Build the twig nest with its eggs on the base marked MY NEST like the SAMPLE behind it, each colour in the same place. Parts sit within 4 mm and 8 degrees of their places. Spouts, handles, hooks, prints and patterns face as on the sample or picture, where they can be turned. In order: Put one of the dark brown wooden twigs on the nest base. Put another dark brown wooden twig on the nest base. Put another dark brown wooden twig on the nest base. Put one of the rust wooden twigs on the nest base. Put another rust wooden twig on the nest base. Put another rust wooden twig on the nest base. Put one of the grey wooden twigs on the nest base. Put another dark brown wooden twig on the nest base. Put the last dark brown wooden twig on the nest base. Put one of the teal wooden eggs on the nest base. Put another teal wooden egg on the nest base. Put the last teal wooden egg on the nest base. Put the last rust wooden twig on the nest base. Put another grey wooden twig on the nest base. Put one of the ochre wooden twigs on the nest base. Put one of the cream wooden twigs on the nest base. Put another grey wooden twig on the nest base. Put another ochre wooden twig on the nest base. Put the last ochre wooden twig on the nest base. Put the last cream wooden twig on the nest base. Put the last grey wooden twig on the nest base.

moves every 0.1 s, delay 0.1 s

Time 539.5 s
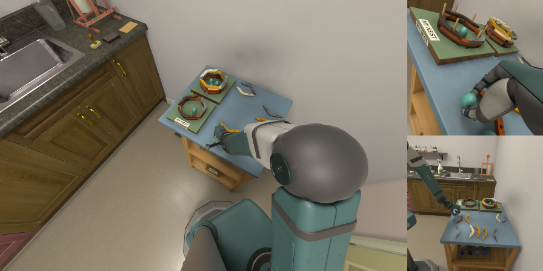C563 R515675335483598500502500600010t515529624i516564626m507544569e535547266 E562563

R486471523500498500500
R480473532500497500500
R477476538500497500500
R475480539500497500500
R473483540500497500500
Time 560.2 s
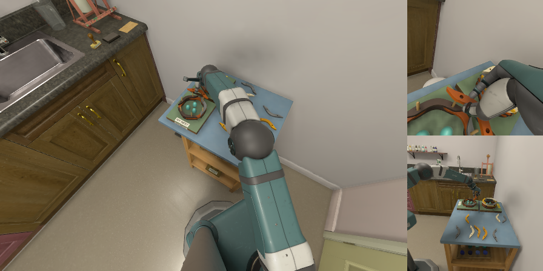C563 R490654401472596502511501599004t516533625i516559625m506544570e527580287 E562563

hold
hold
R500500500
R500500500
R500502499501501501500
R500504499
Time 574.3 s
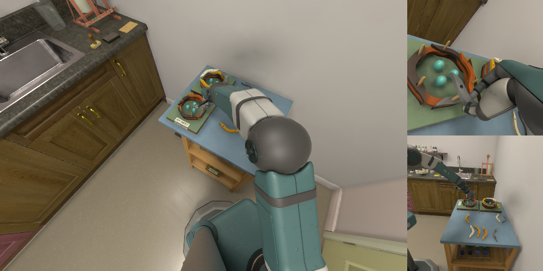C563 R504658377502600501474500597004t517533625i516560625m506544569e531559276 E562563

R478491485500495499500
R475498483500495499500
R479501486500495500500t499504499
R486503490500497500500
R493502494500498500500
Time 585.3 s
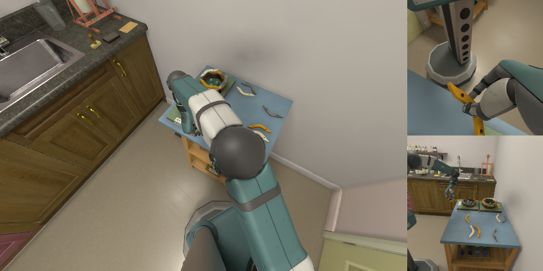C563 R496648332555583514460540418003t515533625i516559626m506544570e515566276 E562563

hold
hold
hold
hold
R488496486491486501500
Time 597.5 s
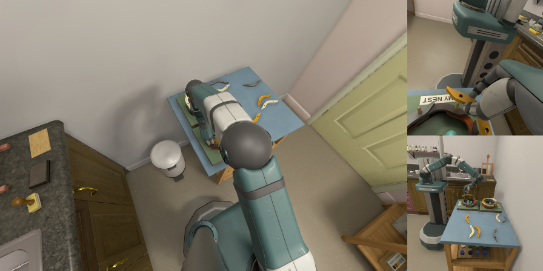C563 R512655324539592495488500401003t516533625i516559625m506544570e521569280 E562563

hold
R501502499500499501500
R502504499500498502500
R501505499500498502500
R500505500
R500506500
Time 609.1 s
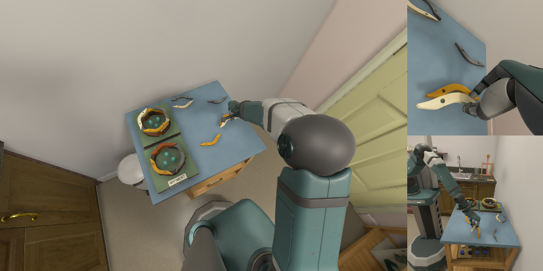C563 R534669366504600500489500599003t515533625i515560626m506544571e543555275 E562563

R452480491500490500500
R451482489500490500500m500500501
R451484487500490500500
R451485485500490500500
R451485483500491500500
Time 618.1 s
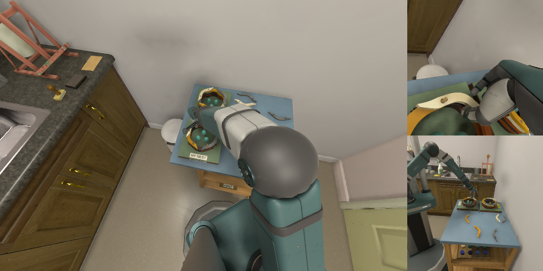C563 R489664353501600501463500593015t515526624i515568625m506544574e525551267 E562563

R501487501
R505477505499502501500
R510470513499505502500
R519474525500510504500
R529483534500514506500
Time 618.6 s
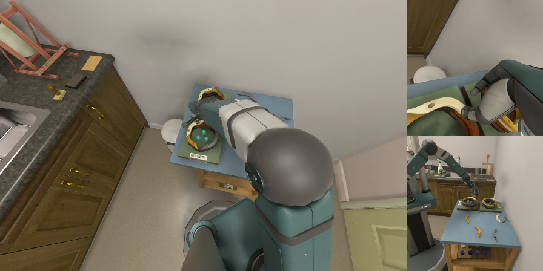C563 R491656356500600500466500594014t515526624i516567625m506544574e527548265 E562563

R535492538500516507500
R537497538500517507500
R539500538500517507500
R541502536501516507500
R543504534502516507500
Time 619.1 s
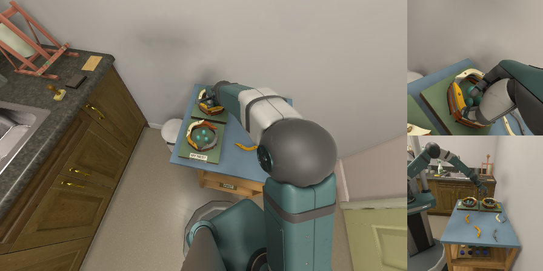C563 R508651375488599501495498600014t515526624i516567625m506544574e534553272 E562563

R544505532502516506500
R545507531501515506500
R546508530502515506500
R547508528502515506500
R547509526502515506500
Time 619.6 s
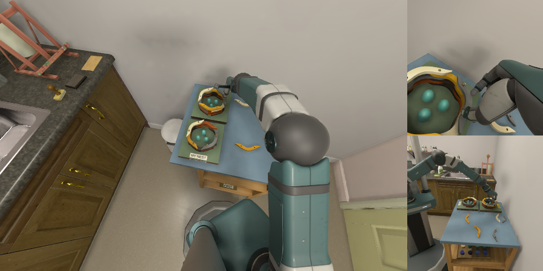C563 R530654393477597508524498597014t515526624i516567625m506544574e543564281 E562563

R547511524502515506500
R548512523503514506500
R548513521503514506500
R548514519503513506500
R545516516502512505500
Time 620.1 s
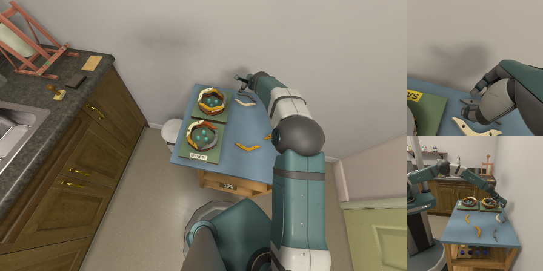C563 R555660406469593518550499587014t515526624i516567625m506544574e553578289 E562563

R539517513502510504500
R527515509502507503500
R515511504502504502500
R507506501
hold
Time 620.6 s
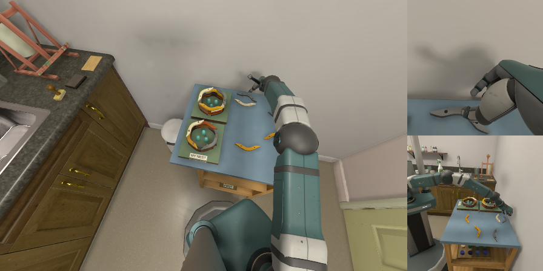C563 R571668413466590526563501578014t515526624i516567625m506544574e560591292 E562563

hold
R500499500500500500500
hold
R500500500
R500504500
R500510500
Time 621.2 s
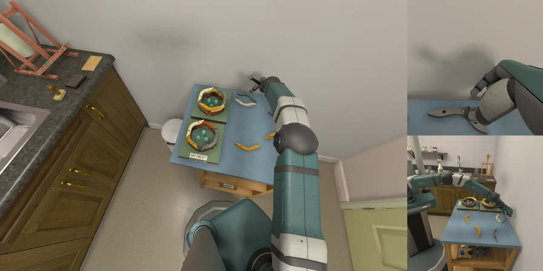C563 R572668413467590527563500578014t515526624i516567625m506544574e560592293 E562563

R500517500
R500522499
R501520499
R501516500
R500510500
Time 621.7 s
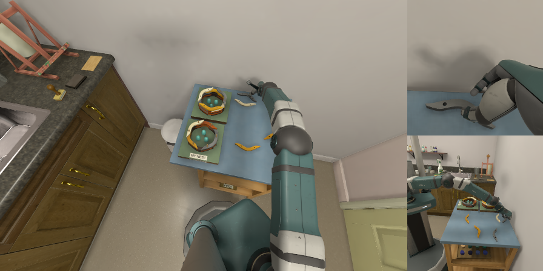C563 R572677413467590527563501578014t515526624i516567625m506544574e560597294 E562563

R500507499
R500503500
R500501500
hold
hold
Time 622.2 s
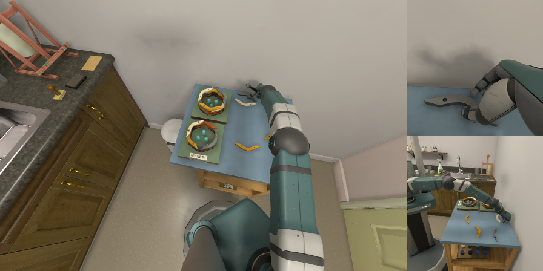C563 R572680413467590527563500578014t515527624i516567625m506544574e561600294 E562563

Rt500509500i500495500
hold
Rt500504500i500495500
Rt500504500i500495500
Rt500501499i500498499
Rt500502499i500497499m500500498
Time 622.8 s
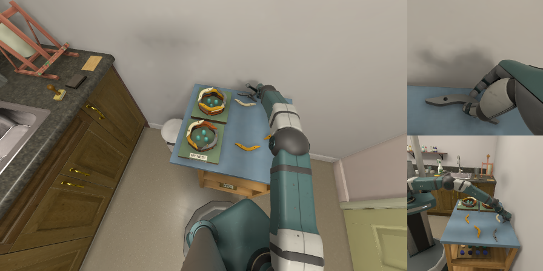C563 R572680413467590527563500578005t515533624i515562626m506544574e561600294 E562563

Rt500504499i500496499m500500497
hold
R500496500m500500497
R500491500
R497480499
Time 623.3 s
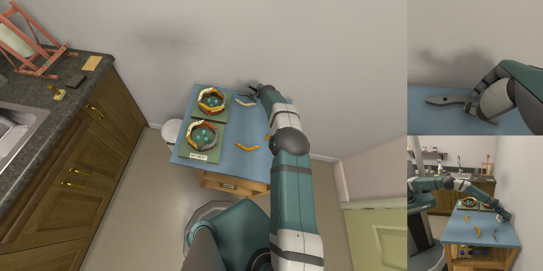C563 R572680413467590527563500578004t515534624i515561626m507544571e561599294 E562563

R492468499500499500500
R481462499500497500500
R468463497500495500500
R458468496500494500500
R453474494500493500500
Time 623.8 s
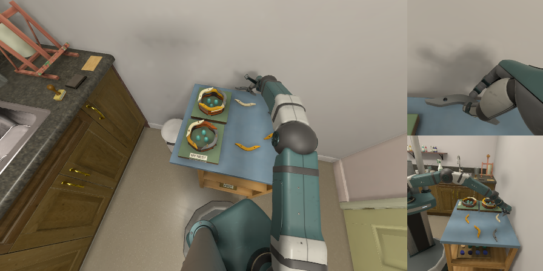C563 R564664412466590526560500580004t515534624i515561626m507544569e557587292 E562563

R449479493500493500500
R447483491500493500500
R446486489500493500500
R447488488500492500500
R446490486499492500500
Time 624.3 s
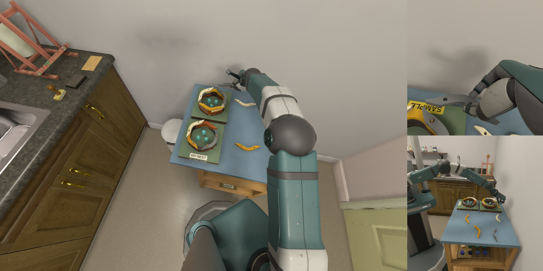C563 R537653408463590522549500587004t515534624i515561626m507544569e546575288 E562563

R446492484499492500500
R447495482500492500500
R448496481500492500500
R449498480500493501500
R453501480500493501500
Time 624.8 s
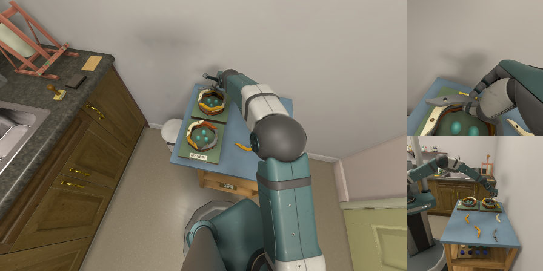C563 R509649399460590515535500594004t515534624i515561626m507544569e535568283 E562563

R463503483500494500500
R475505488499496500500
R486505494500498500500
R494503498500499500500
hold
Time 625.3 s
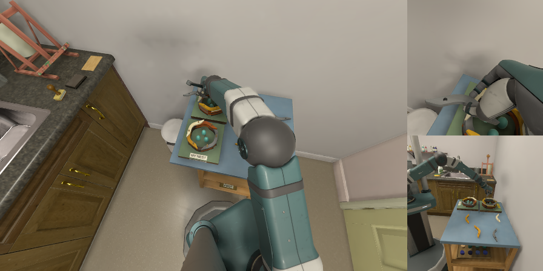C563 R492651392458590512527500596004t515534624i515561626m507544569e529565280 E562563

hold
hold
B500500494
B500500483
B500500469
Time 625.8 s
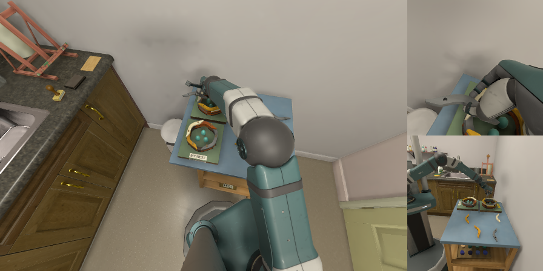C563 R492651392459590511527500596004t515534624i515561626m507544569e529566281 E562563

R502499500 B500500457
B500500447
B500500439
R501500499 B500500432
B500500427
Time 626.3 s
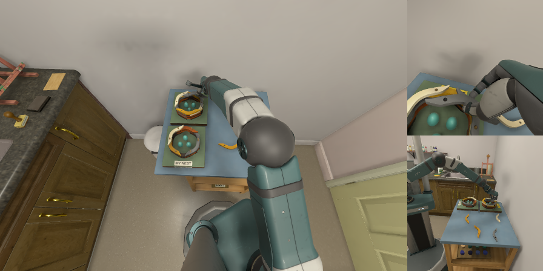C563 R492651392459590511527500596004t515534624i515561626m507544569e527565280 E562563

R501500500 B500500423
B500500422
B500500423
B500500428
B500500433
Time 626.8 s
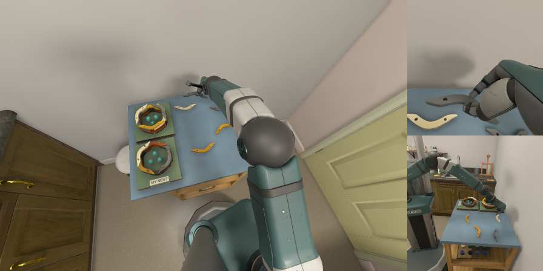C563 R493652391459590511527500596004t515534624i515561626m507544569e527566280 E562563

B500500440
B500500448
B500500459
R500499499 B500500471
R499499499 B500500484
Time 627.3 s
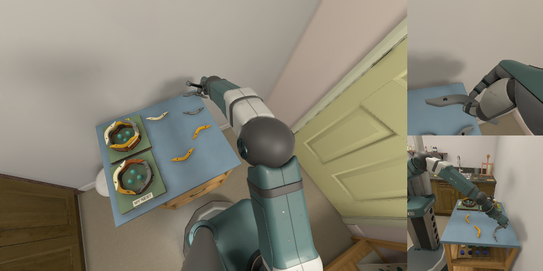C563 R492651391459590511527500596004t515534624i515561626m507544569e528566280 E562563

R498500500 B499500494
R499500500 B495500500
B488500501
B480500500
B472500499
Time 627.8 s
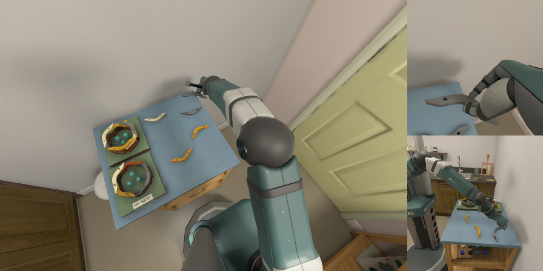C563 R492651391458590511527500596004t515534624i515561626m507544569e529565281 E562563

B465500499
B459500499
B453500498
B447500498
B442500498
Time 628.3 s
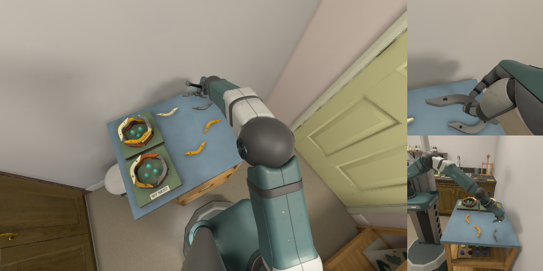C563 R492651391458590511527500596004t515534624i515561626m507544569e531565282 E562563

B438500498
B435500497
B432500497
B430500497
B428500497
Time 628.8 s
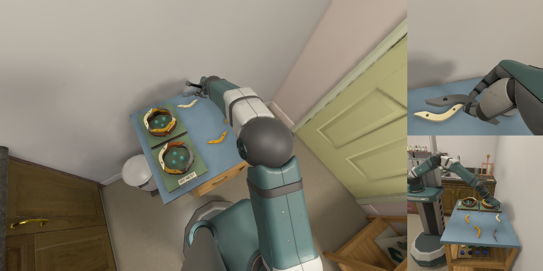C563 R492651391458590511527500596004t515534624i515561626m507544569e532565282 E562563

B428500497
B428500497
B429500497
B431500498
B434500498
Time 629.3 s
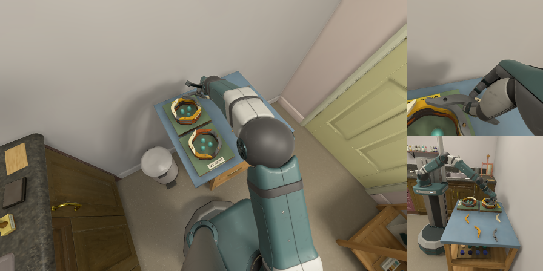C563 R492651391459590511527500596004t515534624i515561626m507544569e532565282 E562563

B437500498
B441500497
B445500498
B451500498
B456500498
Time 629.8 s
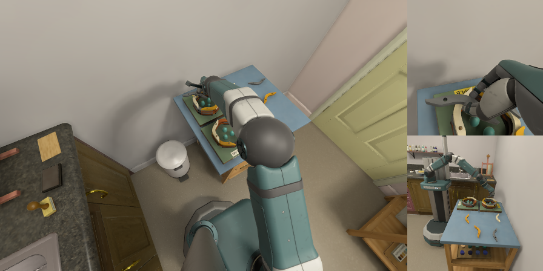C563 R492651391459590511527500596004t515534624i515561626m507544569e532565282 E562563

B463500498
B470500499
B477500500
B484500500
B491500500
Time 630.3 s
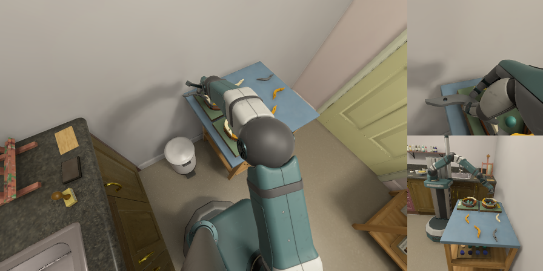C563 R492651391459590511527500596004t515534624i515561626m507544569e530565281 E562563

hold
hold
hold
hold
R506499499500501500500
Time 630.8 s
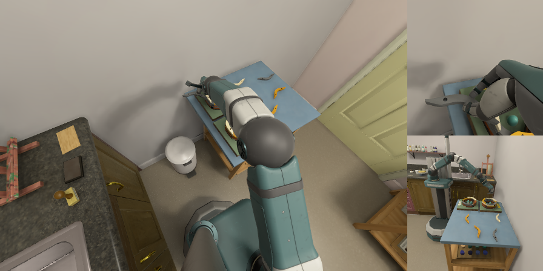C563 R492651391458590511527500596004t515534624i515561626m507544569e529565280 E562563

R515499497500502500500
R528499495500504500500
R539499492500506500500
R547500489500507500500
R551500487500508500500
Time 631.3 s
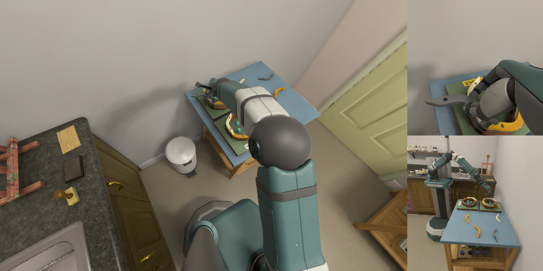C563 R506651389459590514533500594004t515534624i515561626m507544569e533561279 E562563

R553500485500509500500
R553500483500509500500
R553500481500508500500
R552501480500508500500
R551502478500509500500
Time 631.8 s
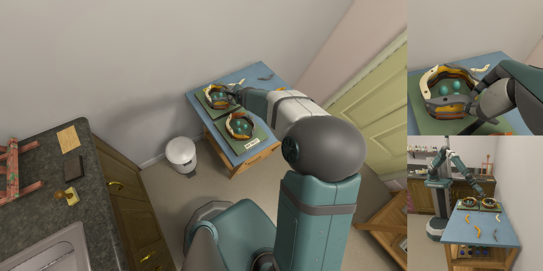C563 R533651380461590521548500588004t515534624i515561626m507544569e544553273 E562563

R549503477500509500500
R545504476499508500500
R539505478499507500500
R528506484500505500500
R517507490500503500500
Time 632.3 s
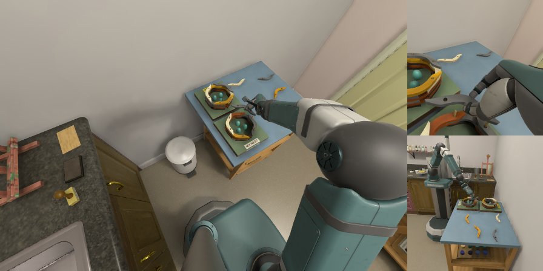C563 R556653368464590527560500580004t515534624i515561626m507544569e552547267 E562563

R508504495
hold
hold
R501500500500500500500
hold
R501502501
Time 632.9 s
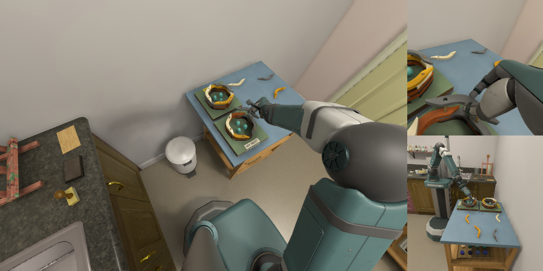C563 R559655366465590527562500579004t515534624i515561626m507544569e554547266 E562563

R501504501
R501506500
R500506499
R500507500
R500507500
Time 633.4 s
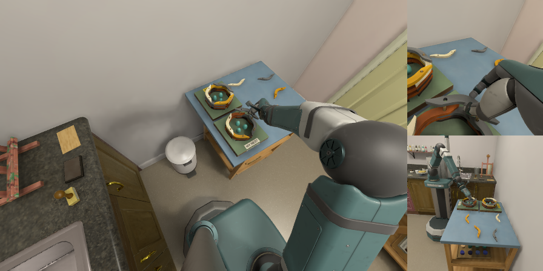C563 R560658367465590527562500579004t515534624i515561626m507544569e554548267 E562563

R500507500
R500506499
hold
hold
hold
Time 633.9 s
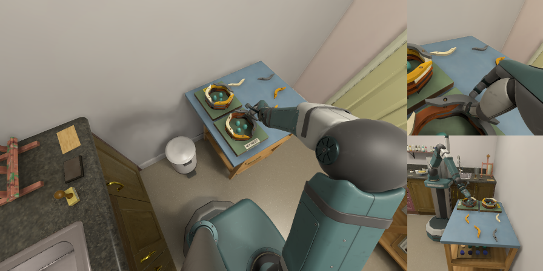C563 R560661367465590527562500579004t515534624i515561626m507544569e555550269 E562563

R500504500
R500508500
R500509500
R500507500
R500504500
hold
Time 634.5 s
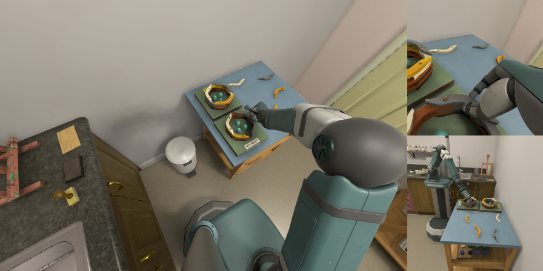C563 R559664367465590527562500579004t515534624i515561626m507544569e555551271 E562563

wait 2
Rt500502500i500499500
Rt500501500i500499500
Rt500498500i500502500
Rt500496500i500504500
Rt500493500i500507500m500500501
Rm500500502
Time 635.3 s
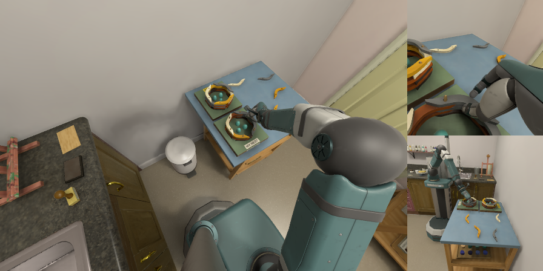C563 R559664367465590527562500579008t515531625i515563626m507544569e555552271 E562563

Ri500503500m500499503
Rt500499500m500499503
Rm500500502
Rm500500502
R501497500
R501492500
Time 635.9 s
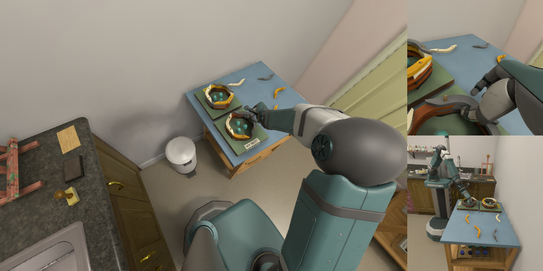C563 R559664367465590527562500579014t515526625i515568626m507543574e555552271 E562563

R503485501499498498500
R507477503499495494500
R516477509498489487500
R527487514496481479500
R534499517494477474500
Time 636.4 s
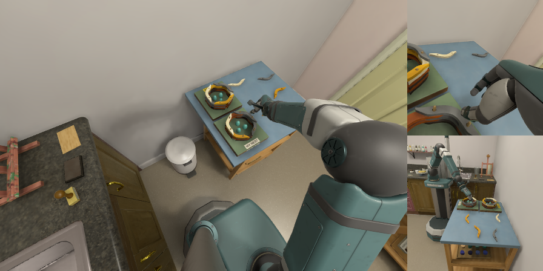C563 R565655369475595521551494586014t515526625i515568626m507543574e556548268 E562563

R536507517494475473500
R537511515494475473500
R539514513494475473500
R538517511494476474500
R534519508494478477500
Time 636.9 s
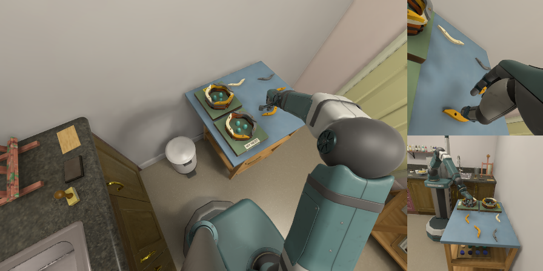C563 R587660377519598508503492600014t515526625i515568626m507543574e562557274 E562563

R526518506495483482500
R517514503497490489500
R508509501499495495500
hold
hold
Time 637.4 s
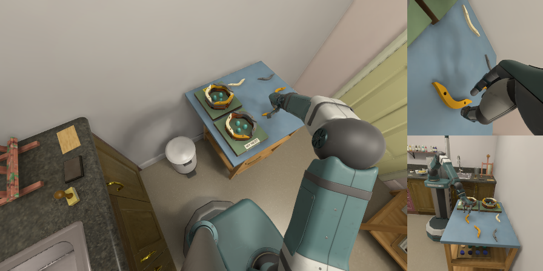C563 R597668379539592508480500598014t515526625i515568626m507543574e566565280 E562563

hold
R500504500
R500510500
R500518500
R499522500
R499520500
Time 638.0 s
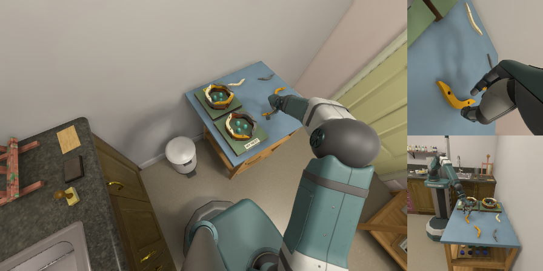C563 R597672379539592508480500598014t515526625i515568626m507543574e567568281 E562563

R500516499
R500512499
R500508500
hold
hold
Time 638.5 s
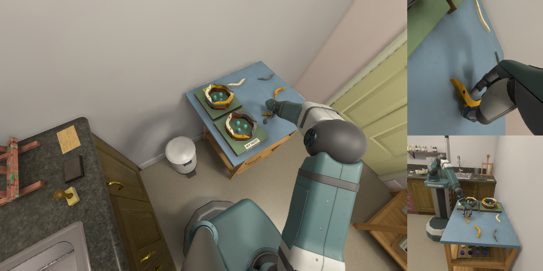C563 R597680379539592508480500598014t515526625i515568626m507543574e568572284 E562563

hold
Rt500506500i500493500
hold
Rt500506500i500493500
Rt500505500i500495500
Rt500503499i500495499m500500499
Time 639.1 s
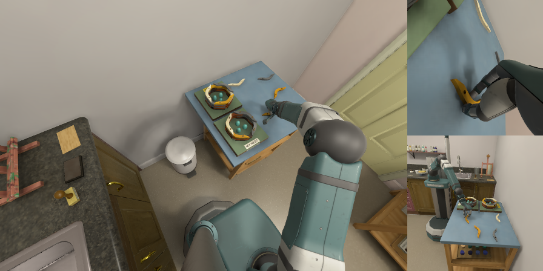C563 R597680379539592508480500598005t515532625i515561626m507543574e568572284 E562563

Rt500503499i501495498m500500498
Rt500505499i501494499m500500497
Ri501495499m500500497
R500497500m500500497
R500492500t501504499
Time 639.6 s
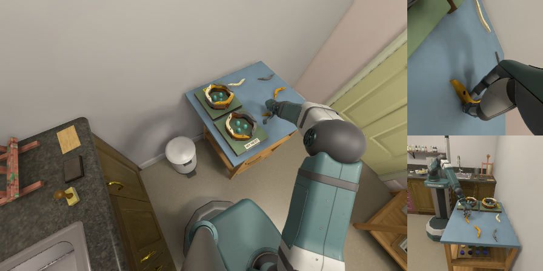C563 R597680379539592508480500598003t515533625i516559626m507543571e568572284 E562563

R498484498i500497499
R495473496500500501500t501503499m499500500
R488467491500501502500m500500501
R479465484500502504500m500500502
R472468477499502505500t500503499
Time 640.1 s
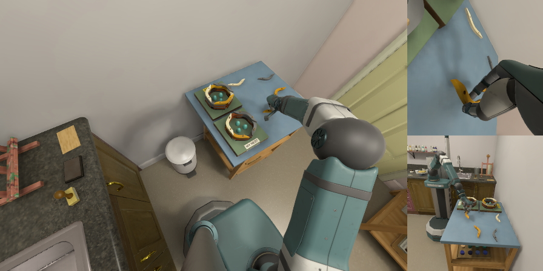C563 R593668376537593508481499598003t515533625i516559626m506543570e565564279 E562563

R469472473499502506500
R467477471499503507500
R466480470498503507500t500504499
R467483468498503507500t501505499i501496499m500500499
R467485465498503507500
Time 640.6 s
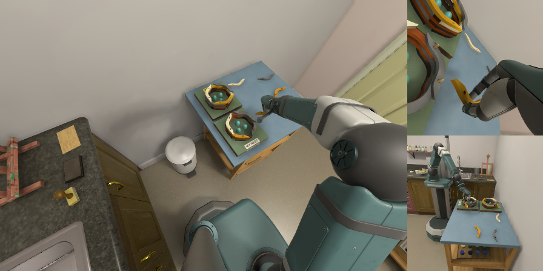C563 R575654361526596505485499599003t515533625i516559626m507543572e558547266 E562563

R469489465498504507500m500500498
R472495468498504507500t500505499
R478501475498503505500t500504499
R487505484499501503500
R494506492
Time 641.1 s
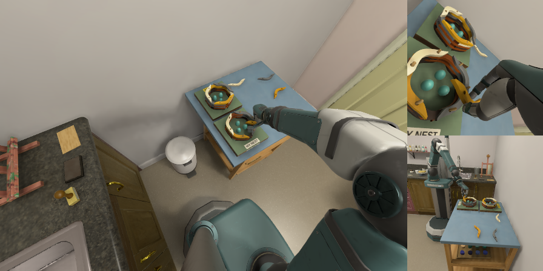C563 R561651345516599502491500600003t515533625i516559626m507543570e552538254 E562563

R497503498499500501500i500496499
hold
Rm500500501
Rt500503499
R500503500i500497499
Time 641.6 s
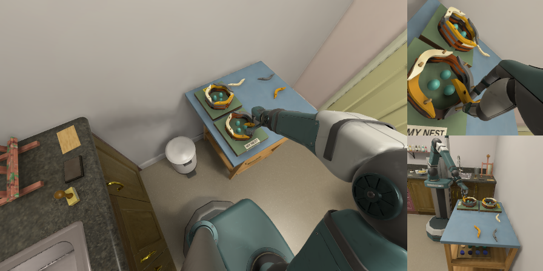C563 R560653344515599501491500600003t515533625i516559626m507543570e551538253 E562563

R499507500m500500501
R499510500501499500500
R500510500t501505499i501496499
R499509499i501495499m500500499
R498508499
